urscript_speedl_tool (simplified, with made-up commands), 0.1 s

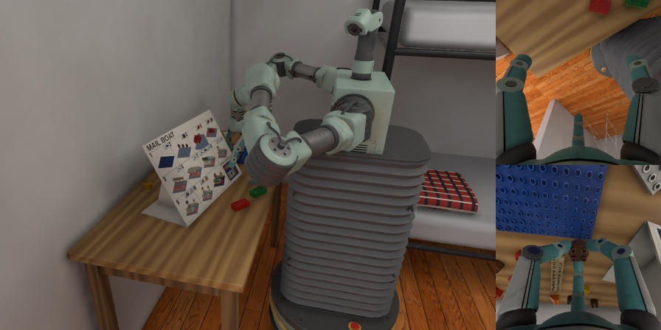R -31 653 1478, -1 100 1, -60 0 -80, 25, tips 0 -20 146, 18 10 146, -18 10 146. L 42 457 951, 0 100 0, 22 0 98, 142, tips 0 82 147, 71 -41 147, -71 -41 147. Base. Camera 714, 1 44 90, 100 -2 0

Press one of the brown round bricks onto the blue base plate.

right: speedl(in_tool([0.021, -0.026, 0.049, 0.01, 0.00, 0.15]), a=5)
right: rq_move(237)
right: set_thumb([0.000, 0.000, 0.000])
right: set_index([0.000, 0.000, 0.000])
right: set_middle([0.000, 0.000, 0.000])
left: speedl(in_tool([0.000, 0.000, 0.000, 0.00, 0.00, 0.00]), a=5)
left: rq_move(0)
left: set_thumb([0.000, 0.000, 0.000])
left: set_index([0.000, 0.000, 0.000])
left: set_middle([0.000, 0.000, 0.000])
set_base([0.000, 0.000, 0.00])
